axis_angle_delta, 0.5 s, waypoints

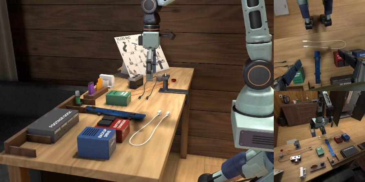R 426 -39 205, -1 2 -100, -10 99 3, 138. Base. Camera 201 1081 506, 24 -92 -30, -97 -25 -1

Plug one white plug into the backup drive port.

position: 0.6 -6.8 -9.1; rotation: 0.28 0.16 0.95 50.1; gripper: 6.5
base: 0.0 0.0 0.0
